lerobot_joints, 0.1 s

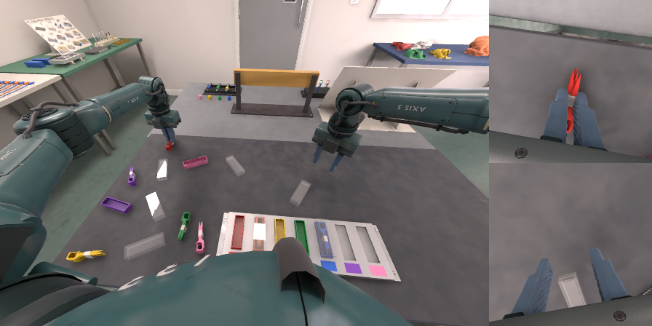R joints 101 26 -115 79 -75 73 75, 537 -141 72, -1 0 -100, -45 -89 0, 44. L joints 78 42 -81 43 -98 84 4, 590 434 27, 0 1 -100, 4 -100 -1, 8. Torso joints 388. Base. Head 13 46. Camera 108 18 467, 68 16 -72, 22 -97 0
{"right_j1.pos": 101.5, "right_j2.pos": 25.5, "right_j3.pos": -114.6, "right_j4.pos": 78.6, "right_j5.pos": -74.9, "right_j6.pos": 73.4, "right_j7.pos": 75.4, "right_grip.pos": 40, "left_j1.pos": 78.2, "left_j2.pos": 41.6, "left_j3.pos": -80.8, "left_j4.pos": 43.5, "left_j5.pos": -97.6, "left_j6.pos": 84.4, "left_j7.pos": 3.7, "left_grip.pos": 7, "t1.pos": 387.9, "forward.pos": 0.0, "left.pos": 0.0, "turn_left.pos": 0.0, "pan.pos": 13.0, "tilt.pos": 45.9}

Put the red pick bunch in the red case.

{"right_j1.pos": 101.4, "right_j2.pos": 25.0, "right_j3.pos": -114.5, "right_j4.pos": 78.6, "right_j5.pos": -74.9, "right_j6.pos": 73.4, "right_j7.pos": 75.8, "right_grip.pos": 40, "left_j1.pos": 78.7, "left_j2.pos": 41.9, "left_j3.pos": -80.7, "left_j4.pos": 43.9, "left_j5.pos": -97.6, "left_j6.pos": 84.9, "left_j7.pos": 3.9, "left_grip.pos": 0, "t1.pos": 387.9, "forward.pos": -0.1, "left.pos": 0.0, "turn_left.pos": 0.0, "pan.pos": 13.0, "tilt.pos": 45.9}
